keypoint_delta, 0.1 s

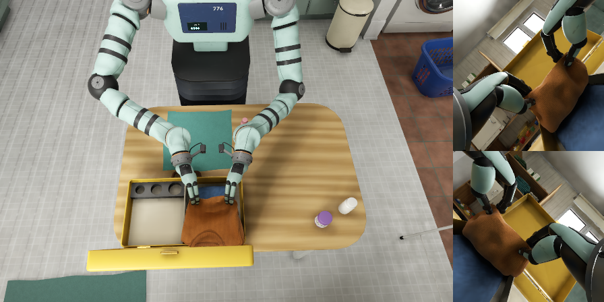R -91 865 276, 16 72 -68, 22 -69 -69, 0, tips 19 37 102, 17 51 105, 4 47 105. L 15 864 278, -12 72 -69, 19 70 69, 1, tips 12 -39 101, 18 -52 105, 5 -52 106. Base. Camera 981, 0 89 46, 100 -1 0

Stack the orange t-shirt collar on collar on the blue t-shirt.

R500500502499506506499507506t499530480i500474487m500489494 L500501502498503503500510509t506472482i498525488m500514493 B500500500
